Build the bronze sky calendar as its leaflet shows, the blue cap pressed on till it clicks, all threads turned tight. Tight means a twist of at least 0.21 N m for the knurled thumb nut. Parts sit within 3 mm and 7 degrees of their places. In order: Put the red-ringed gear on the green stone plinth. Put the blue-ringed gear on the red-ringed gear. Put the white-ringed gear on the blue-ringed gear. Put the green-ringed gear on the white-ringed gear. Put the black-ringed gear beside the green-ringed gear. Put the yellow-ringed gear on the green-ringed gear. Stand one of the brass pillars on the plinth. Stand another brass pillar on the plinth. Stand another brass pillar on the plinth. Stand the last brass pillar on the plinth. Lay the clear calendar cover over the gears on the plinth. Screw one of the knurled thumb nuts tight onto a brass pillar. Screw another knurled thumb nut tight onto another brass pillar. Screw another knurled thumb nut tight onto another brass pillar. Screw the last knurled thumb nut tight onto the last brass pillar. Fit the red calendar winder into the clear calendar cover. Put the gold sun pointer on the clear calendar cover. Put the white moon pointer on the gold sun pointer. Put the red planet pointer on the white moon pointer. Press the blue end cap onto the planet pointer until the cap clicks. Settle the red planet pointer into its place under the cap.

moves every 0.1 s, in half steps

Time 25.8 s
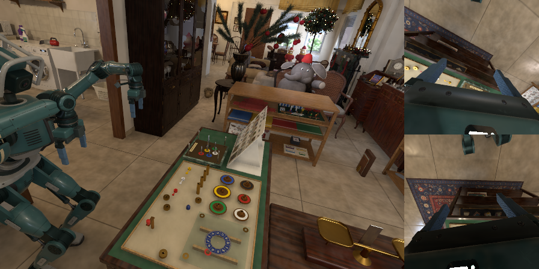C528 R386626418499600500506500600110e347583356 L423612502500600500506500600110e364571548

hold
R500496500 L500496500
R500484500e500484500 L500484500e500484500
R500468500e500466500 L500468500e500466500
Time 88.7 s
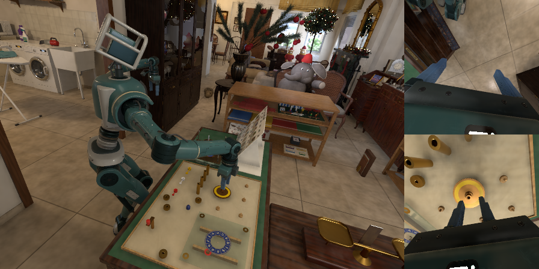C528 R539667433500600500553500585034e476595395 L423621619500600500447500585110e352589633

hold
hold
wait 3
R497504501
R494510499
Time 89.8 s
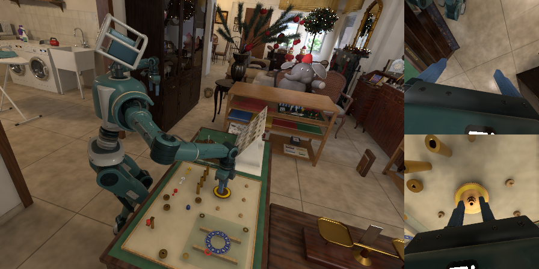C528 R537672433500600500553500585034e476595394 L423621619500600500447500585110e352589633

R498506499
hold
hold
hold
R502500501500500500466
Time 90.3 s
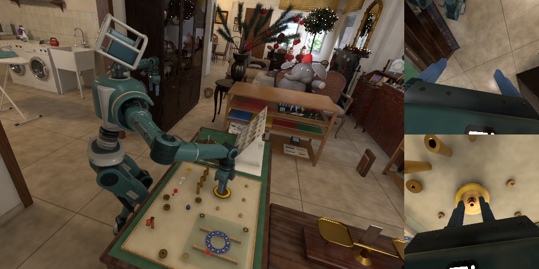C528 R537673433500600500553500585034e476595394 L423621619500600500447500585110e352589633

hold
R500500500
hold
hold
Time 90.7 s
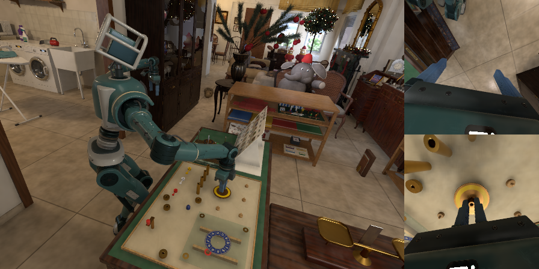C528 R537673433500600500553500585013e476595394 L423621619500600500447500585110e352589633

hold
R500494500
R500484500
R500466504
R496448514
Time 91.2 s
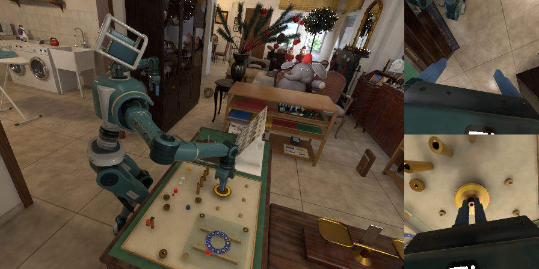C528 R537669433500600500553500585013e475595394 L423621619500600500447500585110e352589633

R494438536
R488440565
R485448587
R484460596
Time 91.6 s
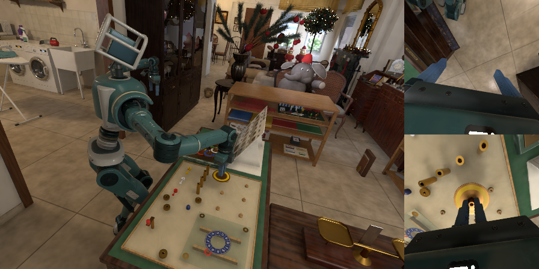C528 R534657446500600500553500585013e479594396 L423621619500600500447500585110e352589633

R483466597
R483468597
R485470598e551488547 Le502500501
R484470600
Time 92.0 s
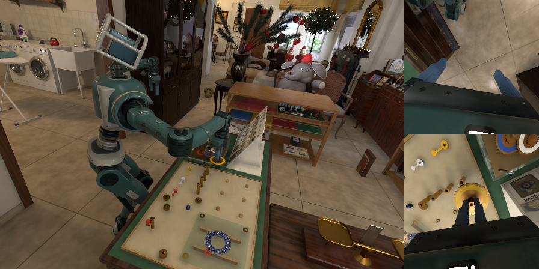C528 R531650468500600500553500585013e489593405 L423621619500600500447500585110e352589633

R484468600
R482470599
R483470597
R483470597
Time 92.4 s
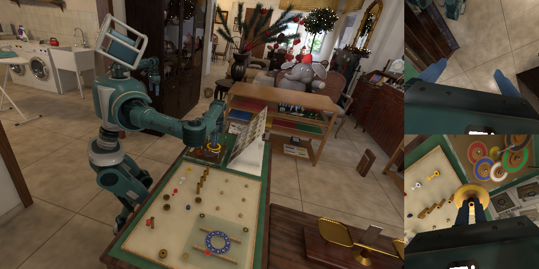C528 R527643490501600499554500584013e500591420 L423621619500600500447500585110e352589633

R484470600e542482582
R485474598500500500500e535478585
R484484591
R485498578
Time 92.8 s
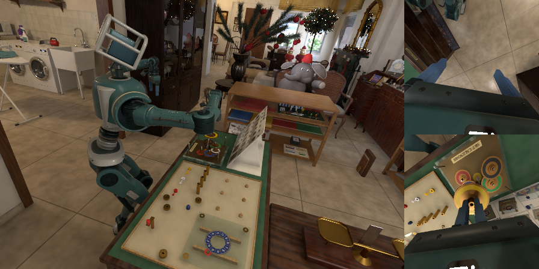C528 R523638511500600499554501584013e508587438 L423621619500600500447500585110e353590633

R490508555
R496516526
R500514504
R500508500
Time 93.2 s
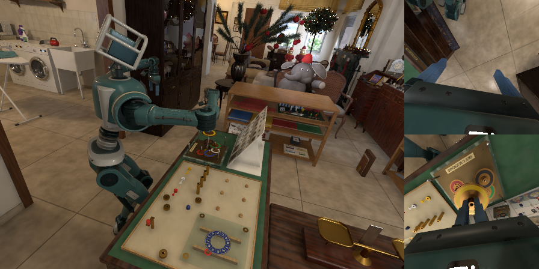C528 R522641519501600499554500584013e510588445 L423621619500600500447500585110e353590633

R500504500
hold
hold
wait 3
R499500497
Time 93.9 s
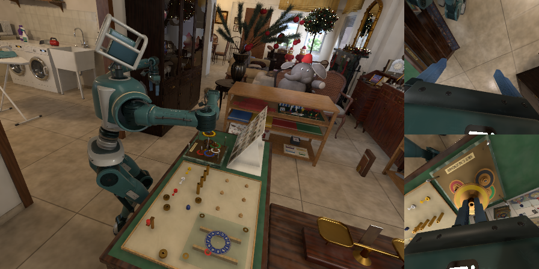C528 R522642519501600499554500584013e510589445 L423621619500600500447500585110e353590633

R499506497499500502500
R499510497
R500508500
R500508500
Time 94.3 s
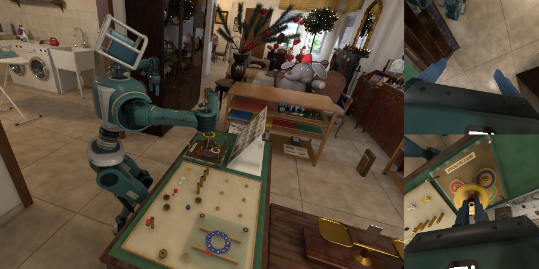C528 R522644518500600499554501584013e510589445 L423621619500600500447500585110e353590633

R500508500
R500508500
R500510500
R498510499
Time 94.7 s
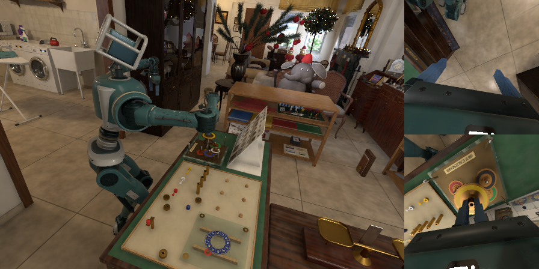C528 R522645518500600499554501584013e510590445 L423621619500600500447500585110e353590633

hold
hold
hold
R499506497
R499514497
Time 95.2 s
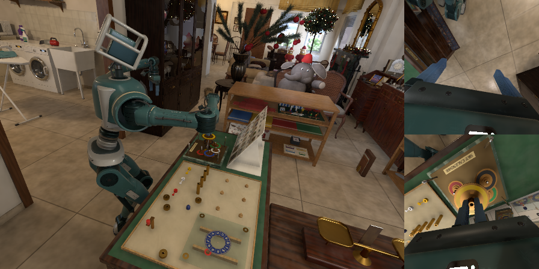C528 R522647518500600499554501584013e510591444 L423621619500600500447500585110e353590633

R498530499
R498542499
R501548498
R501548498
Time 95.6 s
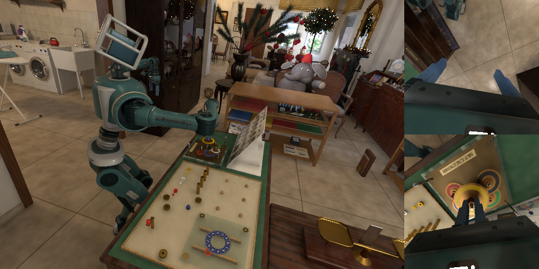C528 R522655518500600499553501585013e510595445 L423621619500600500447500585110e353590633

R498538499500500500500
R498524499
R500514500
R500508500
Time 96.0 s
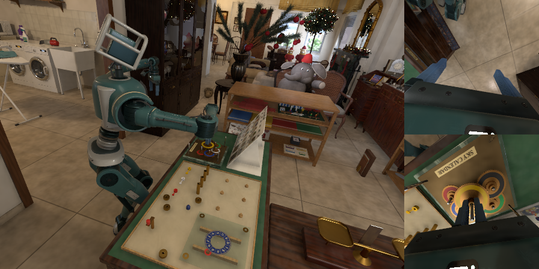C528 R522662518500600499553501585013e510598445 L423621619500600500447500585110e353590633

R500504500
hold
hold
R500500500500500500523
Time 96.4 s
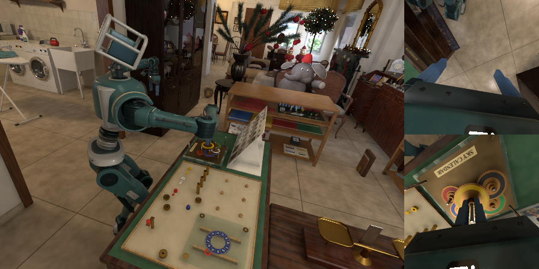C528 R522662518500600499553501585013e510598445 L423621619500600500447500585110e353590633

hold
hold
hold
hold
hold
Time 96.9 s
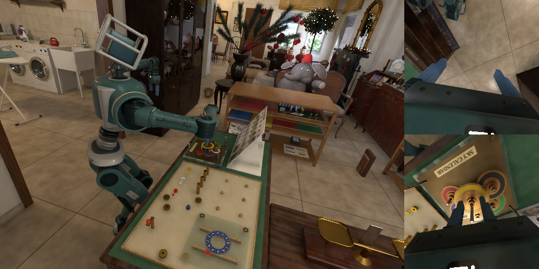C528 R522662518500600499553501585036e510598445 L423621619500600500447500585110e353590633

R498496499
R498486499
R500468500
R501446498
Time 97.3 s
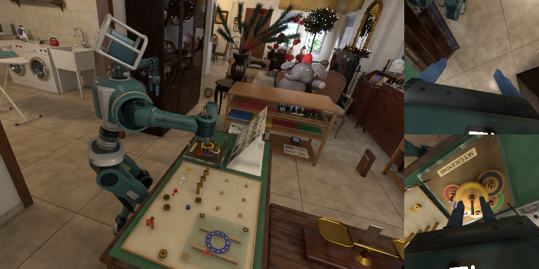C528 R521657518500600499553501585036e510596445 L423621619500600500447500585110e353590633

R501430491
R500420481500502500500e495462478
R499436455500506500500e488468458
R497470423500512500500e477484427
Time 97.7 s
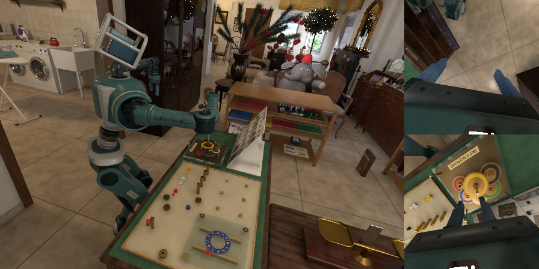C528 R521643511500600500556500583036e509589439 L423621619500600500447500585110e352589633

R497498405500518500500
R498512400500520500500
R498518400500520500500
R497522402499522502500
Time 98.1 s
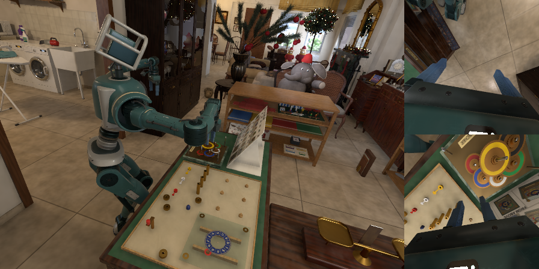C528 R521645489500600500568500573036e500591419 L423621619500600500447500585110e353590633

R497526402500522500500
R498528403500520500500
R498534415500516500500
R497540435500512500500
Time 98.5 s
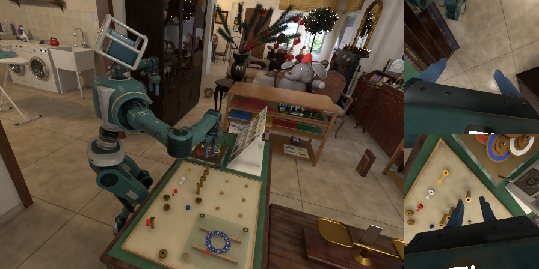C528 R520652469500600501578499563036e487594403 L423621619500600500447500585110e353590633

R499536460
R500526484498502499500
R501516498
R502508501
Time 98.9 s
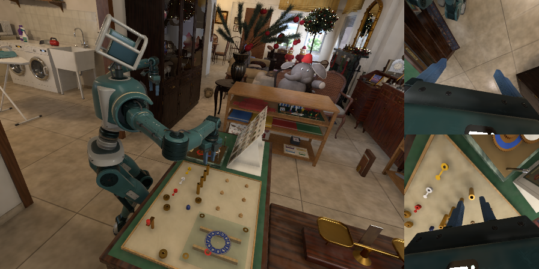C528 R521657466501600500579499561036e484595400 L423621619500600500447500585110e353590633

R500504500
hold
R500502500
hold
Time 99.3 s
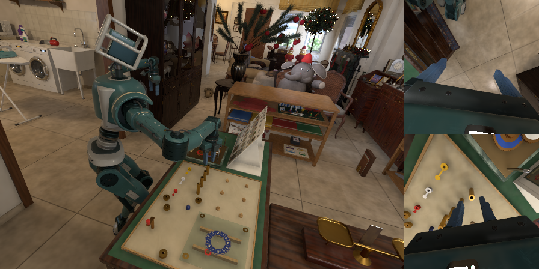C528 R521658466501600500579499561036e484595400 L423621619500600500447500585110e353590633

R500500500
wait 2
R499506502
R499514502
R499528502501502503500
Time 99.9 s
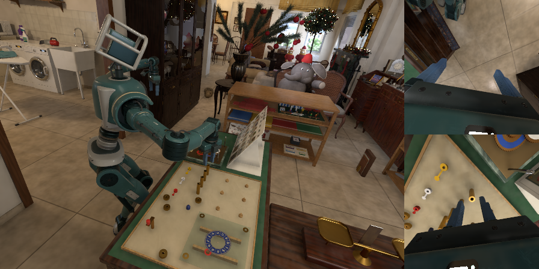C528 R520660466500600500579500561036e484595400 L423621619500600500447500585110e353590633

R499538502
R500542500
R500540500e507500507
R499530502
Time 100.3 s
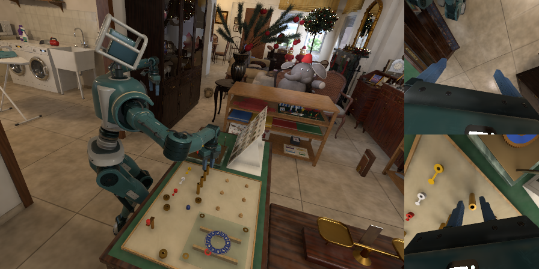C528 R520669466500600500579500561036e485596401 L423621619500600500447500585110e353589633

R501518503
R500510500
hold
hold
R501498498500500500464
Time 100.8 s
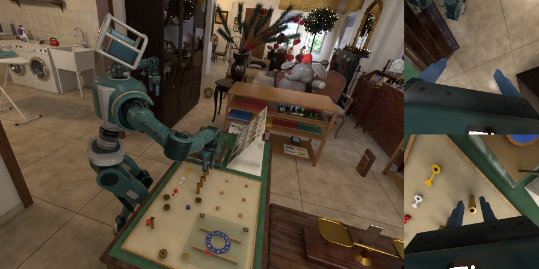C528 R520671466500600500579500561036e486597402 L423621619500600500447500585110e352589633

hold
R500500500
hold
hold
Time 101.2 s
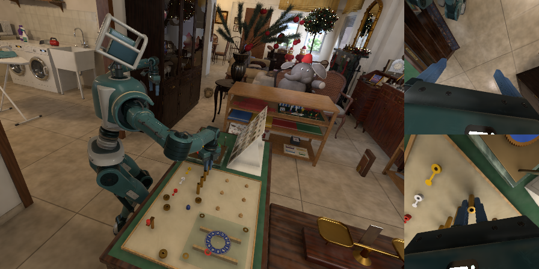C528 R520670466500600500579500561015e486597402 L423621619500600500447500585110e352589633

hold
R500498500
R500490500
R500476500
R500452500
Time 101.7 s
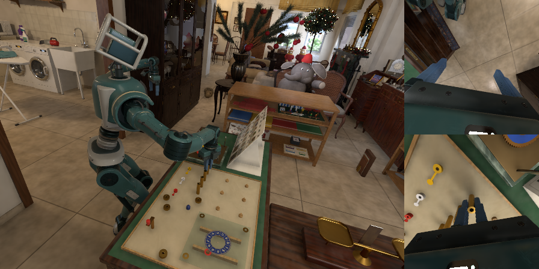C528 R520668466500600500579500561015e485596401 L423621619500600500447500585110e352589633

R500432504
R510420522
R520420545
R531436568
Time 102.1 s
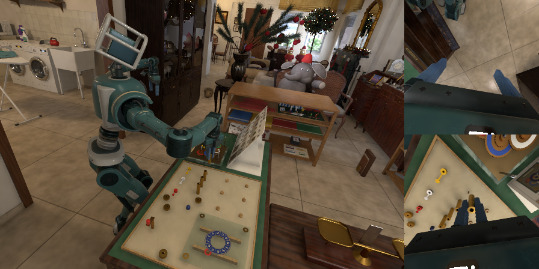C528 R522652471500600500579500561015e488594404 L423621619500600500447500585110e352589633

R538456584
R540472592e562482582
R541480598
R544482597500498500500
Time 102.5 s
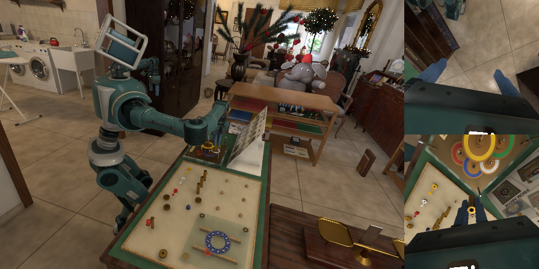C528 R531644491499600500579501561015e502590422 L423621619500600500447500585110e353589633

R544486597
R542486596
R542486596
R544488597
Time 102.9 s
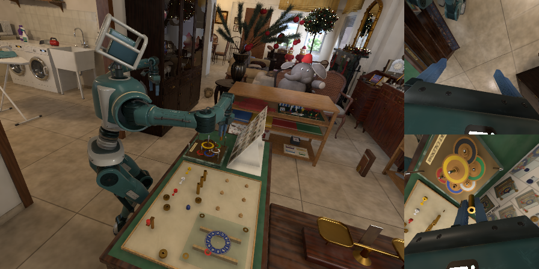C528 R540641512499600499579501561015e510589444 L423621619500600500447500585110e353589633

R544494597
R538506584
R530516565
R518522536
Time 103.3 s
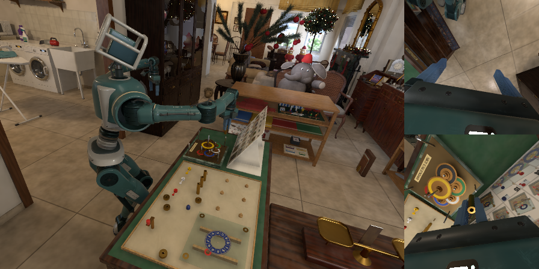C528 R548642531499600499579501561015e511589466 L423621619500600500447500585110e353589633

R507520511
R503514499500500500500
R502508497
hold
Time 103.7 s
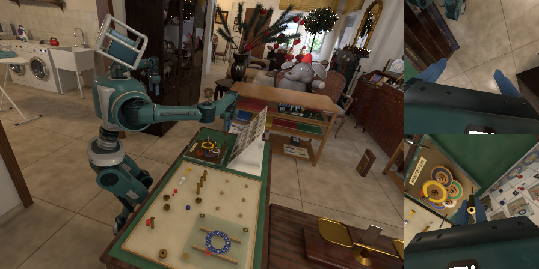C528 R549645533499600499579501561015e511591468 L423621619500600500447500585110e352589633

R500502500
hold
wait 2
R501502498
R504506498
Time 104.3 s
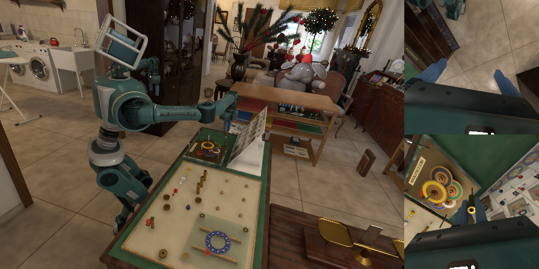C528 R549645533499600499579501561015e511591468 L423621619500600500447500585110e352589633

R504508498
R503510499503500499500
R500510500
R500508500
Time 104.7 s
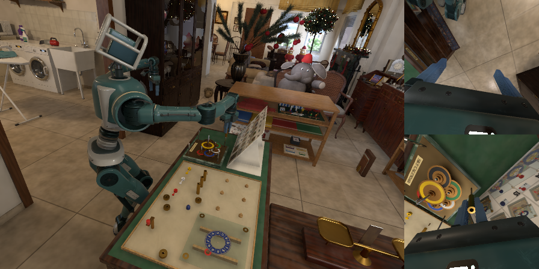C528 R550647532500600500579500561015e511592468 L423621619500600500447500585110e352590633

R500508500
R500510500
R500508500
hold
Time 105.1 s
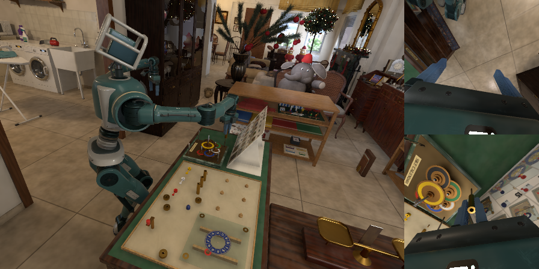C528 R550649532500600500579500561015e511593468 L423621619500600500447500585110e352589633

hold
R500506500
R500518500
R500534500
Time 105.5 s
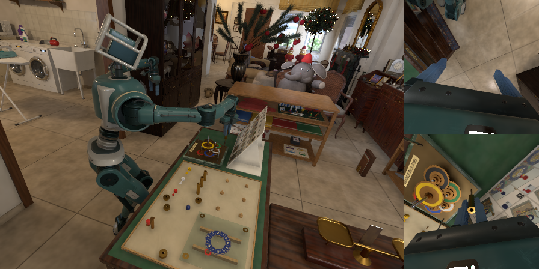C528 R550652532500600500579500561015e511594468 L423621619500600500447500585110e352589633

R500546500
R500550500
R500550500
R500540500
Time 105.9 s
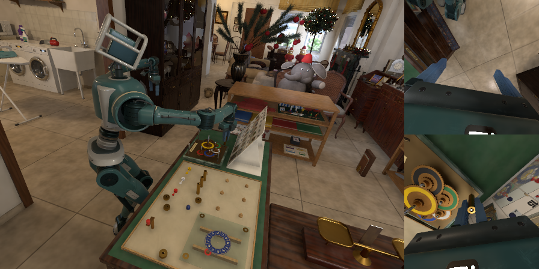C528 R550663532499600500579500561015e511599468 L423621619500600500447500585110e352589633

R500528500
R500516500
R500510500
R500504500
hold
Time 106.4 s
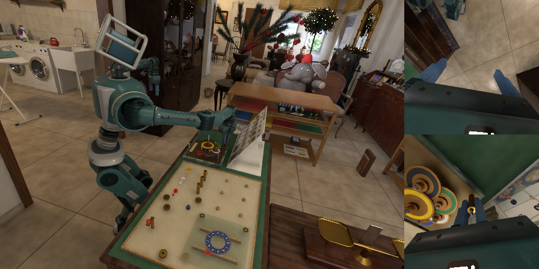C528 R550666532500600500579500561015e511601469 L423621619500600500447500585110e352589633

hold
R500500500
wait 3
R500500500500500500521
hold
hold
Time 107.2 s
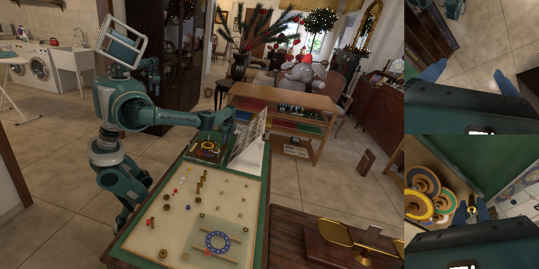C528 R550666532500600500579500561029e511601469 L423621619500600500447500585110e352590633

hold
hold
hold
R500498500
R500488500
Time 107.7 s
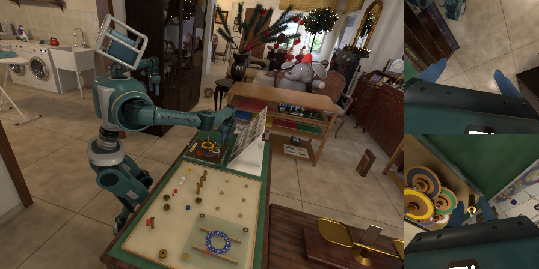C528 R550666532500600500579500561036e511601469 L423621619500600500447500585110e352589633

R500472500
R501448498
R496432488
R484428465
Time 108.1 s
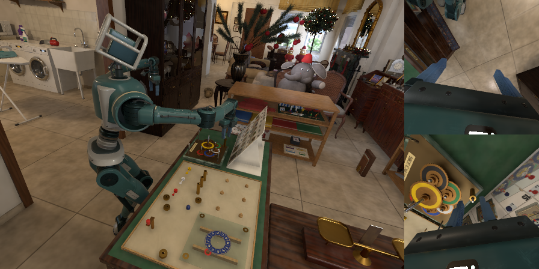C528 R549654530500600500579500561036e511596466 L423621619500600500447500585110e352589633

R472444438
R464468417
R461490406
R459500402
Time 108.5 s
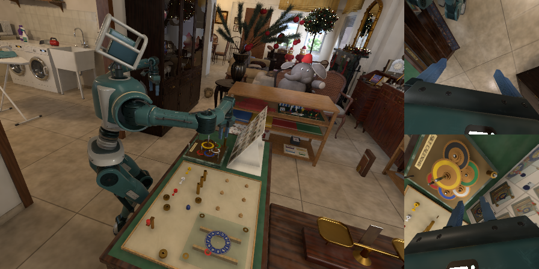C528 R541648512500600501579500561036e510592446 L423621619500600500447500585110e352590633

R457504401498500499500
R457506401
R457508401
R457508401
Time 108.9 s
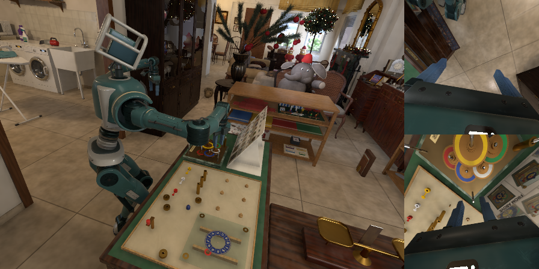C528 R532649490501600500579499561036e503593424 L423621619500600500447500585110e352590633

R457506401
R457506401
R455508400
R457512401
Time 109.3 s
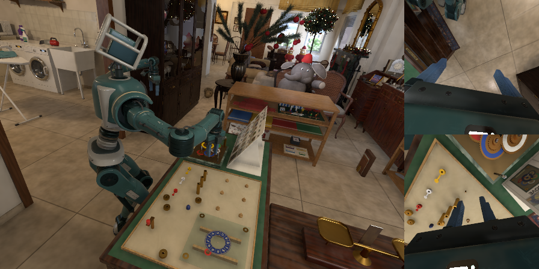C528 R523650469500600501579499561036e489594404 L423621619500600500447500585110e352590633

R460518408
R469526425
R478530447
R490526475498500499500
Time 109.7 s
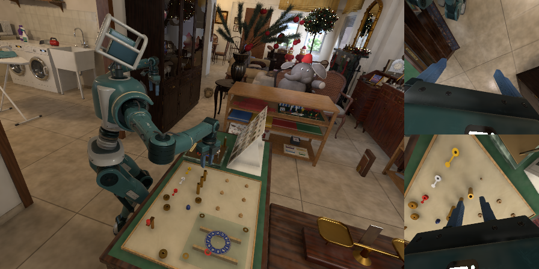C528 R517655454500600500579500561036e474594393 L423621619500600500447500585110e352590633

R497520493
R500512500
R500506500
hold
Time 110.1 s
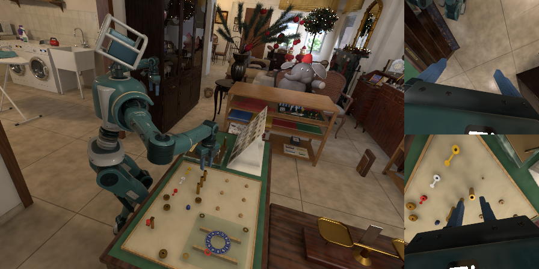C528 R516658454501600500579500561036e473594393 L423621619500600500447500585110e352589633

hold
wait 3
R501508503
R501516503
R499526502501500503500
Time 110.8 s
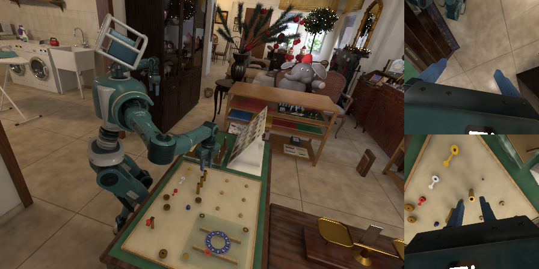C528 R516660454500600500579500561036e474595393 L423621619500600500447500585110e352589633

R498536503
R500542504
R500542500
R500530500
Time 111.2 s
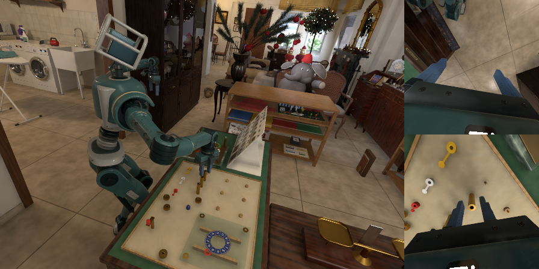C528 R516669454499600500579501561036e475596394 L423621619500600500447500585110e352589633

R500518500
R500508500
hold
hold
R500500500500502500464
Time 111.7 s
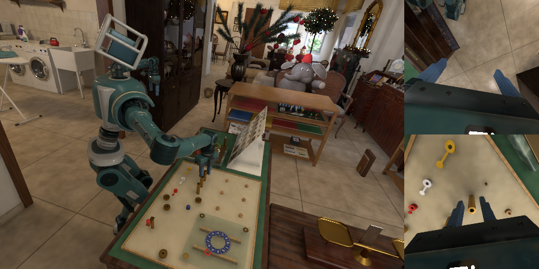C528 R516671454500600500579500561036e476596394 L423621619500600500447500585110e352589633

hold
R500500500500500500500
hold
hold
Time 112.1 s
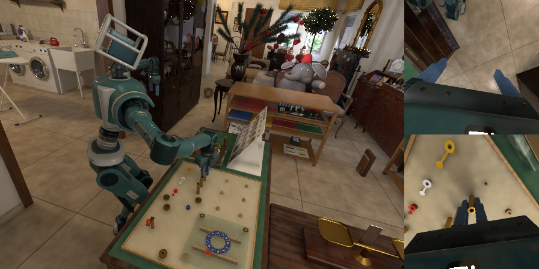C528 R516671454500600500579500561016e476596394 L423621619500600500447500585110e352589633

hold
R500494500
R500484500
R500464500
